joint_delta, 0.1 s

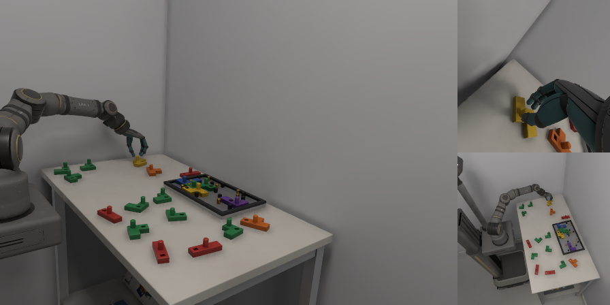R joints -69 72 -66 59 36 45 40, 586 332 43, 8 -2 -100, 98 -19 8, 17, tips 13 25 105, 20 55 106, 6 55 105. Torso joints 523. Base. Camera -58 -972 435, 64 73 -25, 76 -64 7

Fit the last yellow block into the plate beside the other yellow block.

R503514506497502494509490t500506500i500494500m500495500 B500500500
